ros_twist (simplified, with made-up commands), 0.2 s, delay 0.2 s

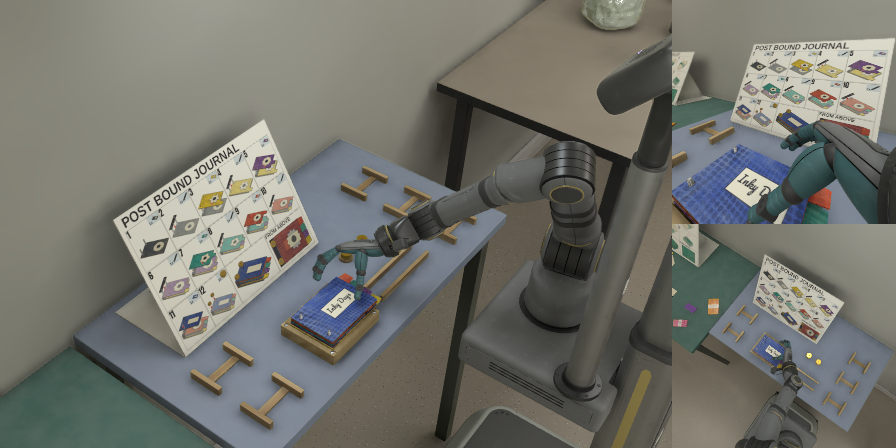R 405 293 74, -1 69 -72, 99 11 9, 78, tips 13 -10 103, 17 76 106, 3 86 105. Base. Camera -297 1306 1264, 44 -63 -64, -80 -60 4

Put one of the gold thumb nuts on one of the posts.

twist: {linear: {x: 0.055, y: -0.105, z: -0.006}, angular: {x: -0.50, y: -0.08, z: 0.44}}
gripper: {position: 0.049}
thumb: {thumb_x: 0.000, thumb_y: 0.035, thumb_z: 0.000}
index: {index_x: 0.000, index_y: -0.011, index_z: 0.001}
middle: {middle_x: 0.000, middle_y: -0.035, middle_z: 0.002}
cmd_vel: {linear: {x: 0.000, y: 0.000}, angular: {z: 0.00}}
